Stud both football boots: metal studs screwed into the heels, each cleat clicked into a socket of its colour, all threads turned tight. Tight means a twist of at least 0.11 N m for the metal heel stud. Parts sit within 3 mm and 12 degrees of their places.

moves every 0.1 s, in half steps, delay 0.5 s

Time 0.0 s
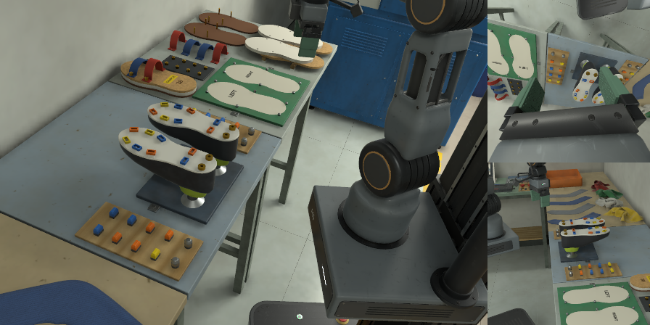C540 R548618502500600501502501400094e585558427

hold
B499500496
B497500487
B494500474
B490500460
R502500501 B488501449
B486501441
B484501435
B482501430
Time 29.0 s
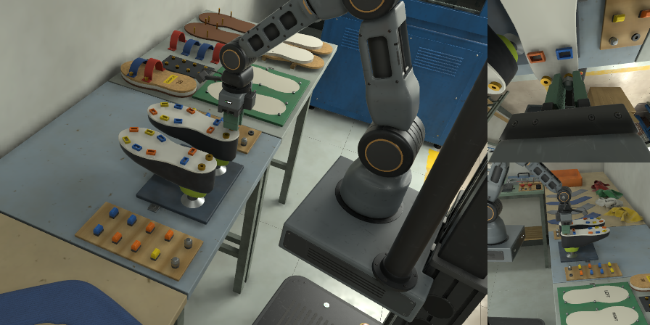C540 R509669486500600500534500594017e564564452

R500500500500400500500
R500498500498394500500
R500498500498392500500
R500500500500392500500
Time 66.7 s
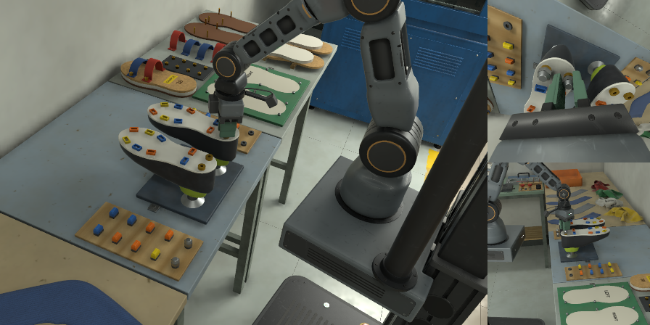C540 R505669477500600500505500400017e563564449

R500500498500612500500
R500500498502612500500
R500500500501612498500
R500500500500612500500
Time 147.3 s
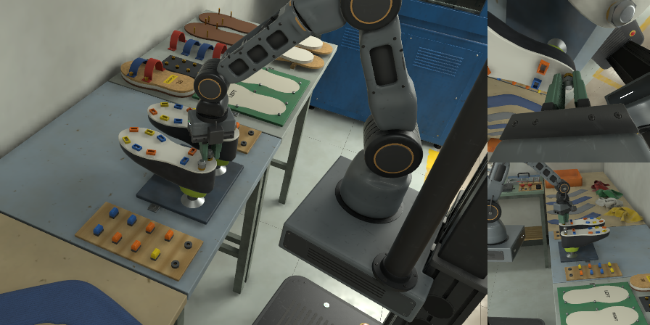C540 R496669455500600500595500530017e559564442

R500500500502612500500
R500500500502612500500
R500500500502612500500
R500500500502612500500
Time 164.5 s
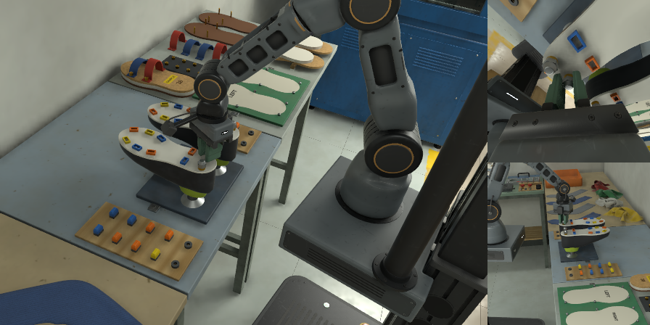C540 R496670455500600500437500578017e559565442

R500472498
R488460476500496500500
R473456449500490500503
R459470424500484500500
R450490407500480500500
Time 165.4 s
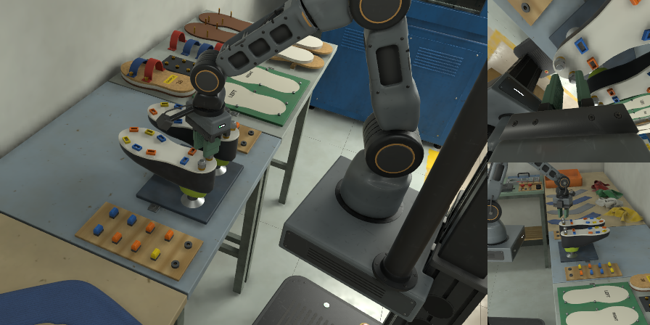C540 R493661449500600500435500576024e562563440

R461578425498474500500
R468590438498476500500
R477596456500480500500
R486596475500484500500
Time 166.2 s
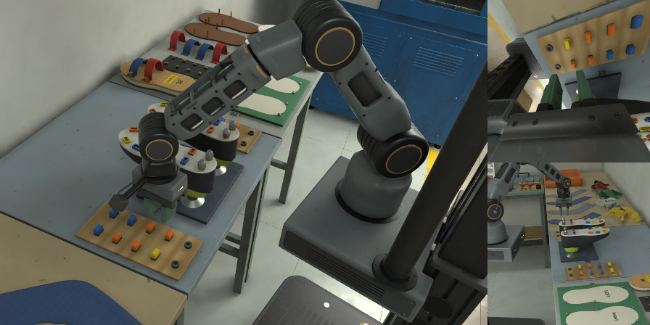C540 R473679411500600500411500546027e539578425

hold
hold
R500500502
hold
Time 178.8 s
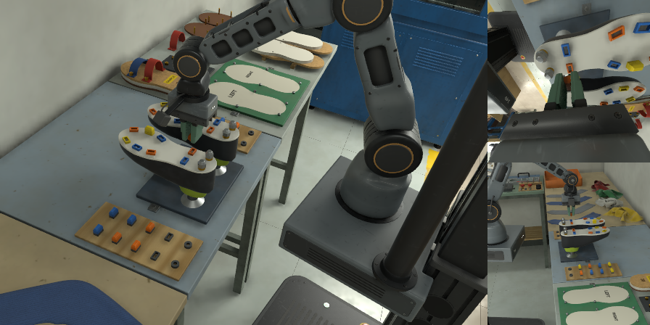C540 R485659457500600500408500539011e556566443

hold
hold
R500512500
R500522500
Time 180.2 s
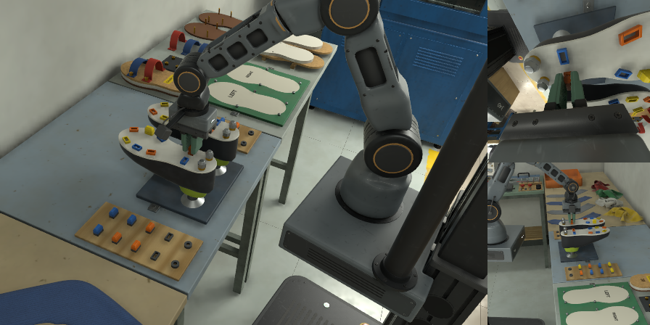C540 R486669459500600500408500539011e552568444

R500520500
R500510500
R500502500
R500498500
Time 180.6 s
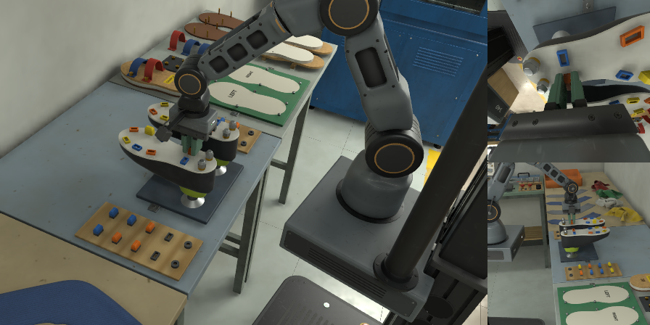C540 R486670459500600501408499539011e551569444

R500496500
hold
hold
R500500500
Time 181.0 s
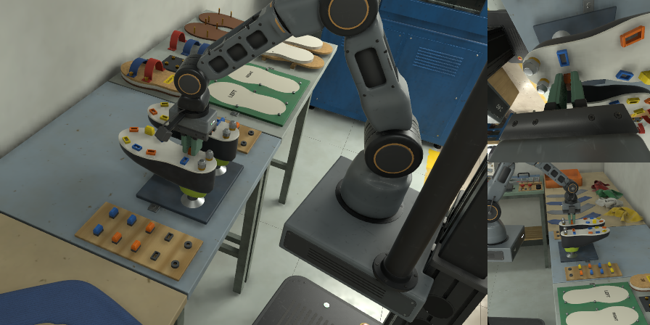C540 R486670459500600500408500539011e551569444

hold
hold
hold
R500500500500500500515
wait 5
R500494500
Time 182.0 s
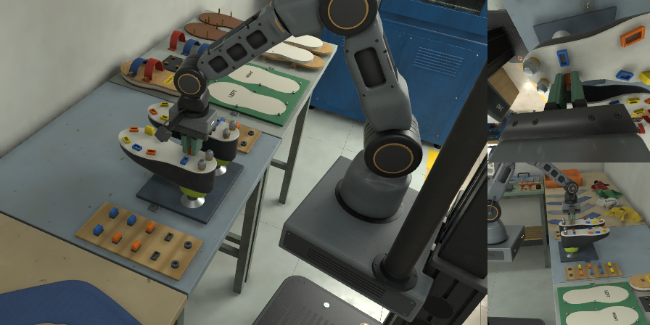C540 R486670459500600500408500539011e551569444

R500478500
R493466489
R478462462
R463470433
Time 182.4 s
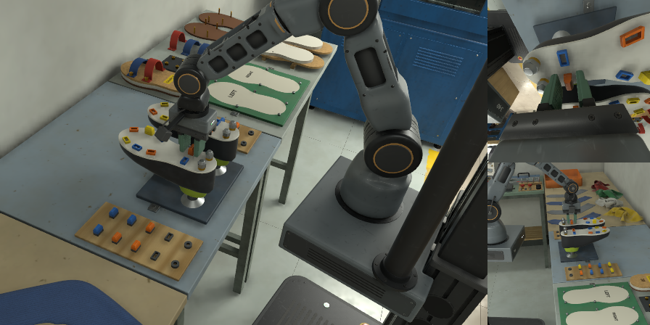C540 R486670459500600500408500539026e551569444

R452488415
R447506408
R446520406
R449536408
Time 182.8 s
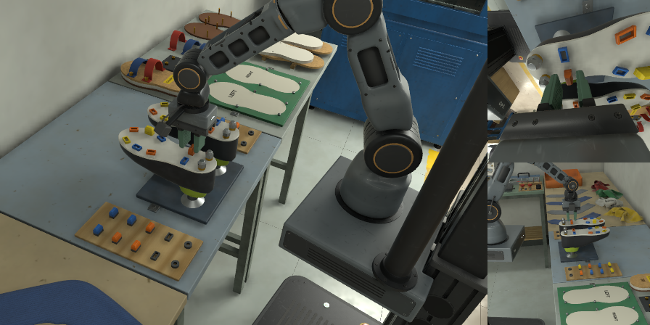C540 R485666458500600500408500539026e553567443

R452550413
R456564422
R463580433
R471590447
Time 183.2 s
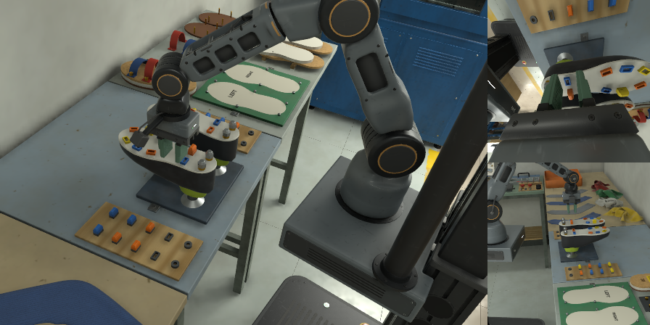C540 R475662440500600501408500539026e548570437

R479592466
R487582482
R494560493
R500538498
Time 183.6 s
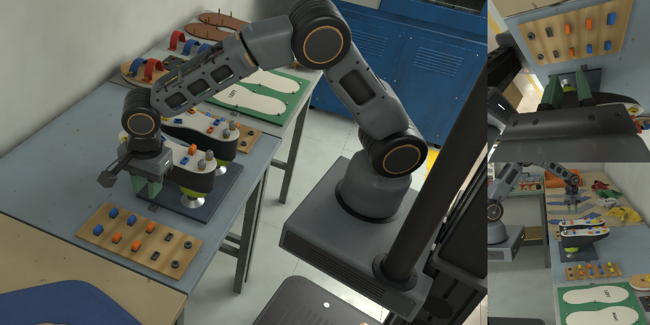C540 R465670423501600501408500539026e536580429

R500518500
R500508500
hold
hold
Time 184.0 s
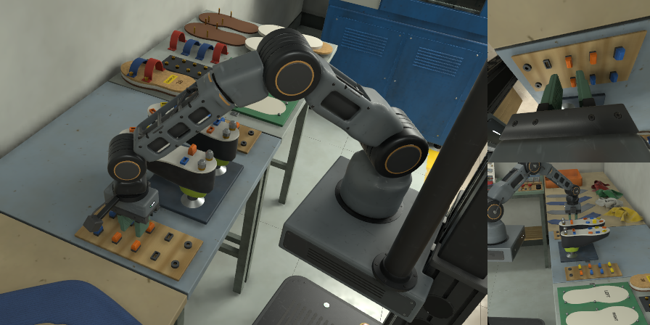C540 R459691413501600500408501539026e527592424

hold
hold
hold
R500512502
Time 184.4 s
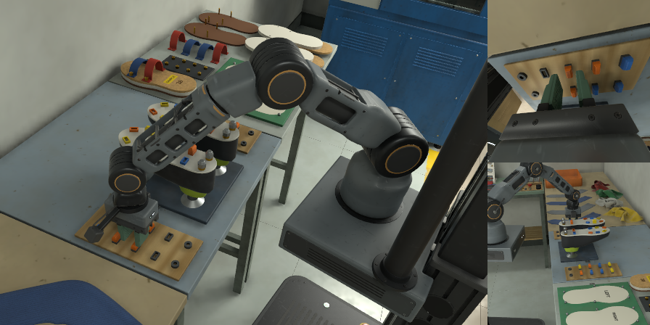C540 R459697412500600500408500539026e525596424

R500524502
R500528502
R500526502
R500520500
R500512500500498502474
R500506500
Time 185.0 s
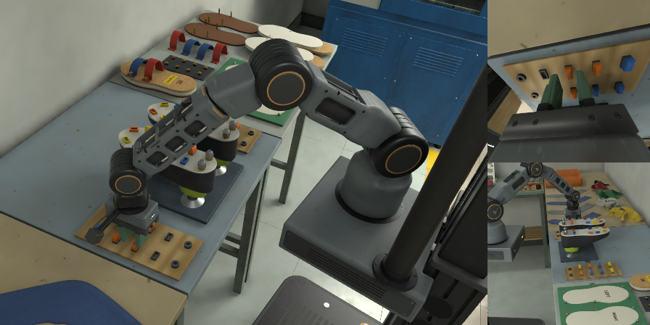C540 R459698412500600500408500539026e524596424

R500500500500500500500
hold
hold
hold
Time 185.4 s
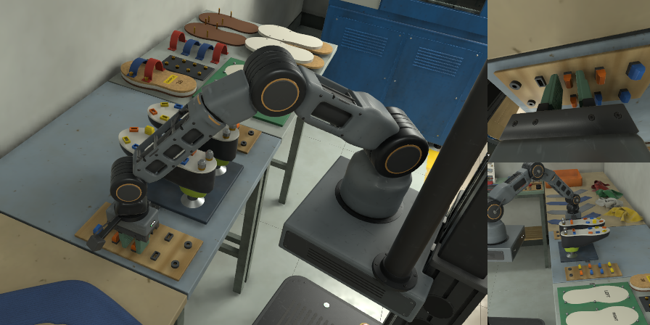C540 R459704413500600500408500539026e523599423

R500498500
R500484500
R500462502500496500500
R501434504500478500500
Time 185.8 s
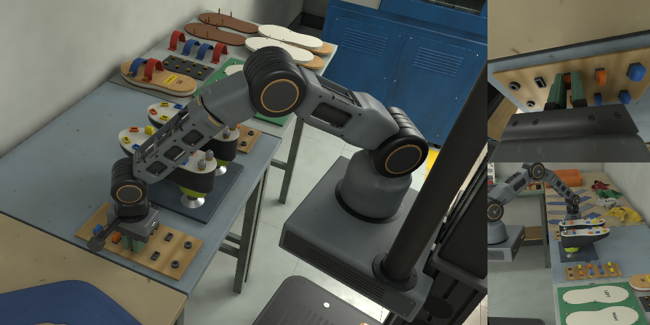C540 R459704413500600500408500538011e522600423

R500412508500454500500
R500402518500430500500
R503404530500414498500
R502414543500408498500
R502424549498408499500
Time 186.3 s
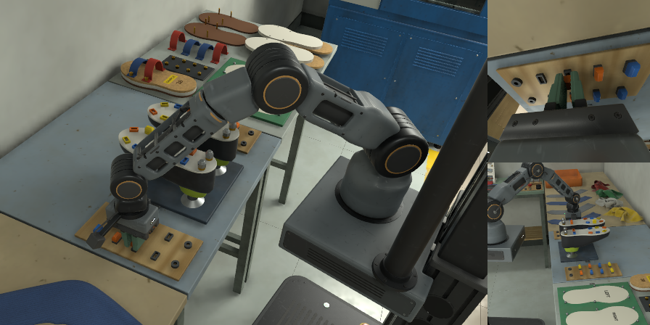C540 R459700413500600500407499537011e524597424

R504436559498408499500
R505444569500406500500
R505454581500406500500
R506466591500408500500
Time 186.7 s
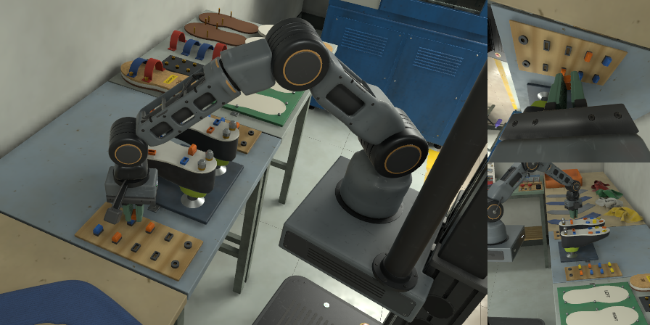C540 R459679417499600500401499488011e531586427

R505482596500420500500
R508496591500438500500
R506508565500464500500
R503514536
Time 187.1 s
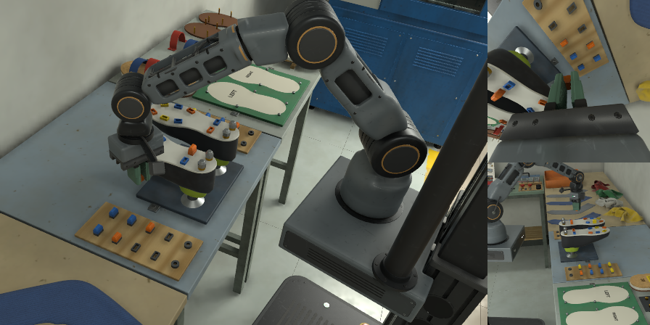C540 R460666428500600499426499432011e537579433

R499512515502498500500
R499508506
hold
hold
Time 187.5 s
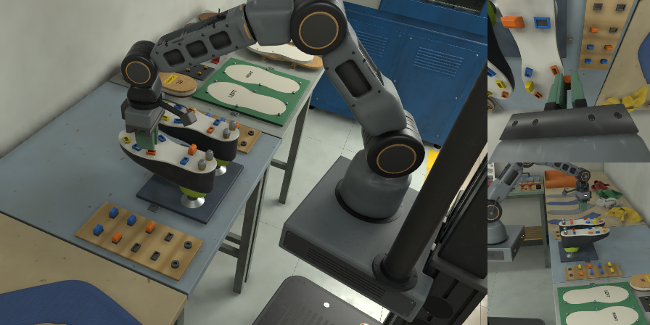C540 R462660450500600499486499401011e539577442

hold
hold
hold
R500510498
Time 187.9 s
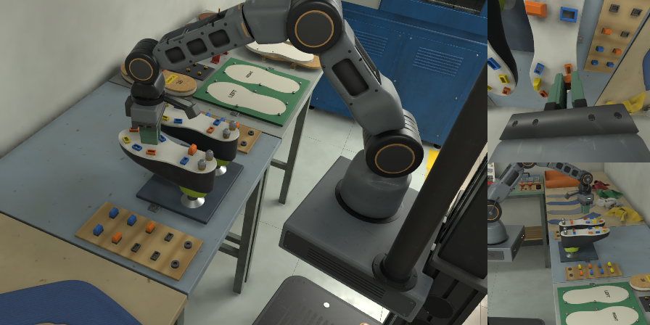C540 R462662455500600500492500400011e538578444

R500520498
R498522499
R500520500
R500518500
R500516500
R500516500
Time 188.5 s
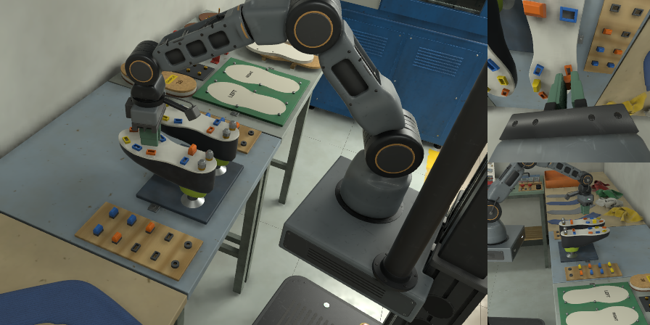C540 R462664455500600500492500400011e538578444

R500518500
R500524500
R500530500
R500532500
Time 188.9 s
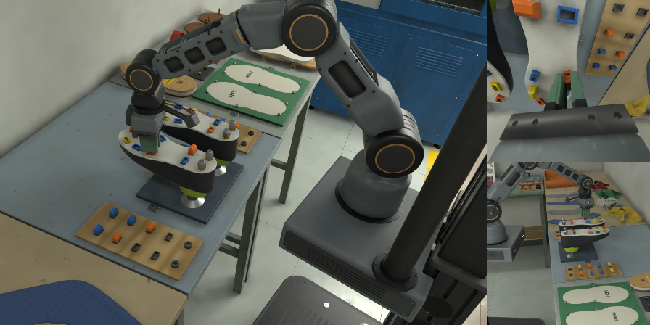C540 R462668455500600500492500400011e536580444

R500530500
R500518500
R500508500
R500500498
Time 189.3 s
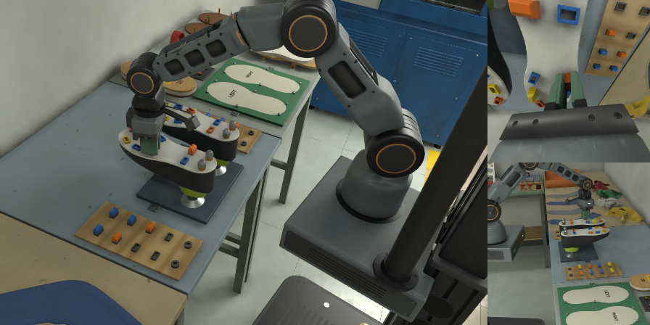C540 R462669455499600500492500400011e536580444

R500496498
hold
R500494500
hold
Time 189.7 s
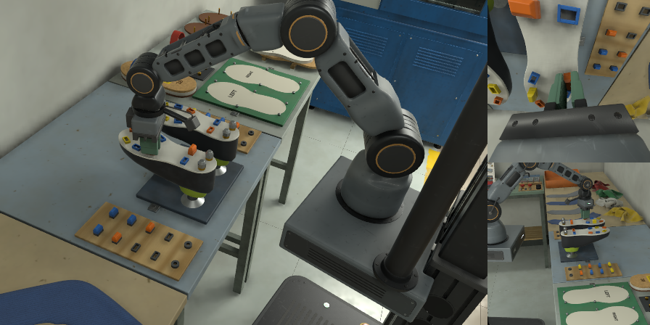C540 R462669455500600500492500400011e536580444

hold
R500500500500500500500
hold
hold
hold
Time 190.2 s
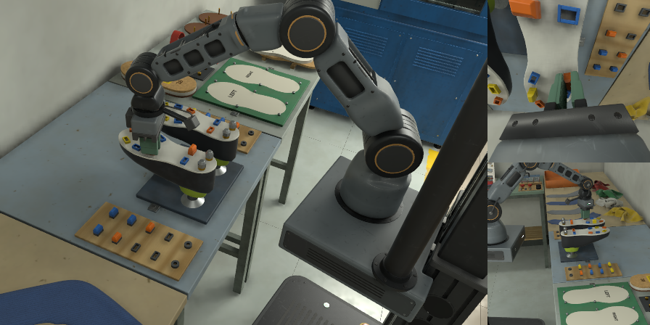C540 R462669455500600500492500400011e536580444

R500500500500500498515
hold
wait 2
R502500500
hold
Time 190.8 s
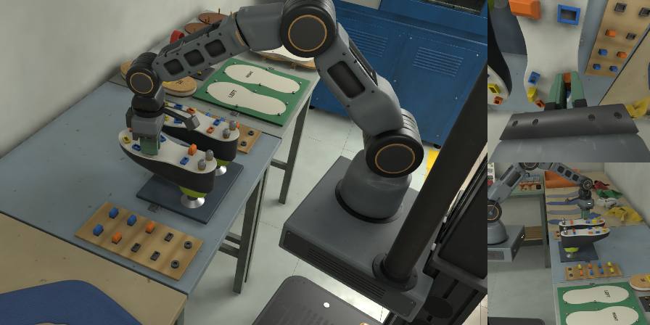C540 R462669455500600500492500400011e536580444

R500494500
R500476500500502502500
R501456494500510502500
R503438477500534500500
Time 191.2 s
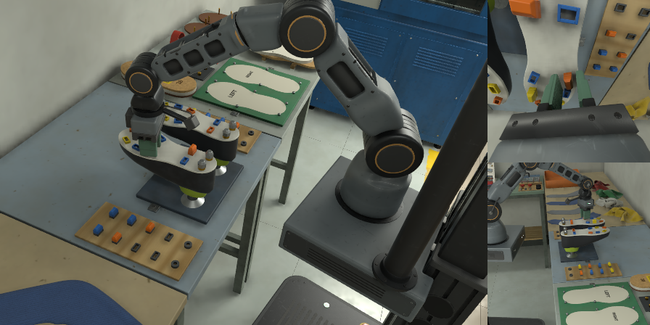C540 R462669455501600500492500400026e536580444

R504438456500558500500
R508466430500576500500
R509502420500586500500
R507534426502592500500
R506556441500592500500
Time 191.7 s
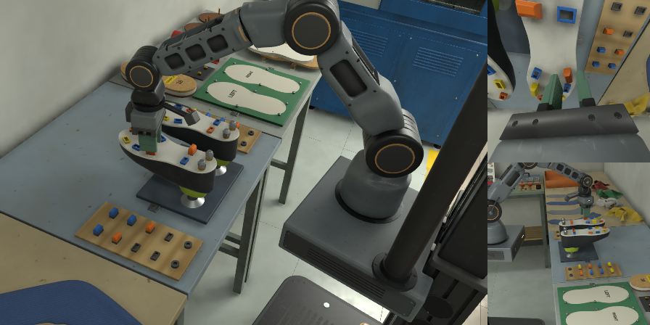C540 R462664455500600500489500401026e538578443

R505570453500590500500
R504578464500590500500
R504584472500590500500
R503590481500588500500
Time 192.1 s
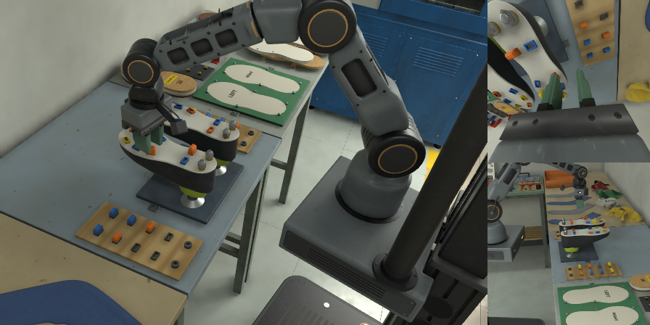C540 R463656443499600500446500416026e542575438

R503594487500578500500
R502584491500558502500
R501562496500530502500
R500538498
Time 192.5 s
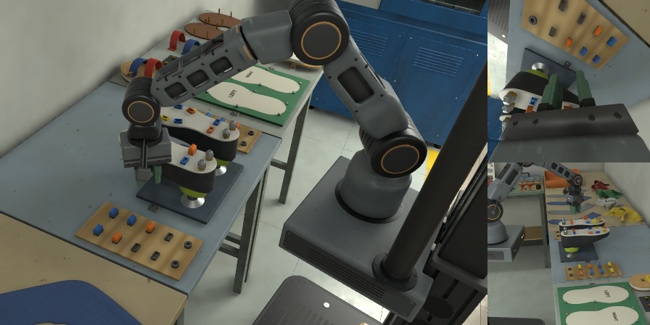C540 R464671430500600500402500479026e537579433

R500518500
R500506500
R500500502500500500500
hold
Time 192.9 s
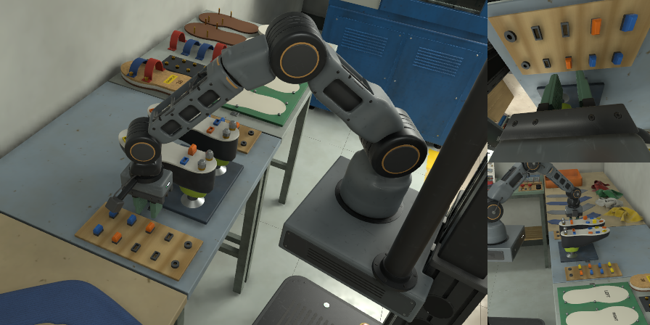C540 R464691426500600500406500535026e529587431

R500500500
hold
hold
R500512502
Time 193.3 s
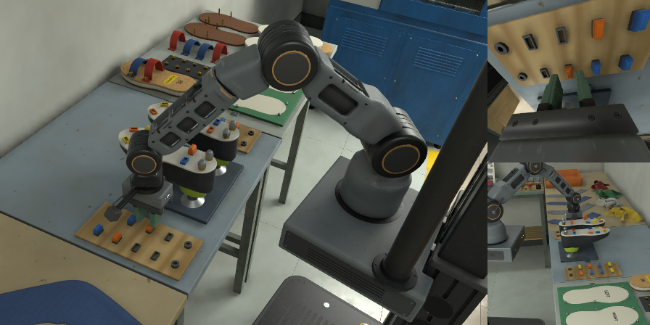C540 R464697426500600500408500539026e527590430

R500524502
R499530502
R500528500
R500520500
R500512500500500500474
hold
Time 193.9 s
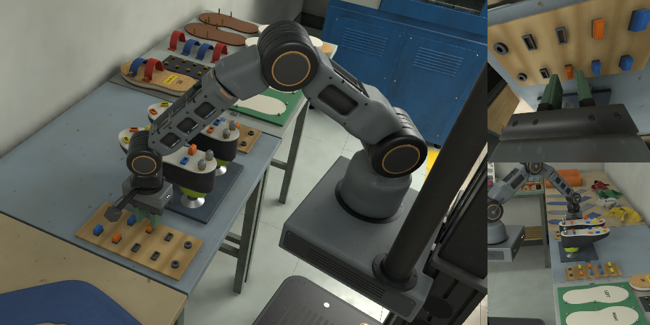C540 R465698426500600500408500539026e527591430

hold
hold
hold
hold
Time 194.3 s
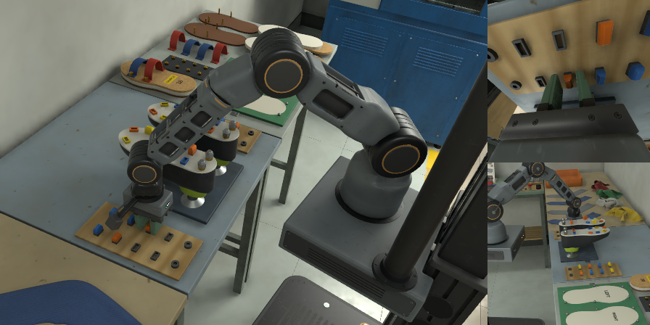C540 R464704426500600500408500539026e524594430

R500498500
R500484500
R500464500
R500438502500508500500
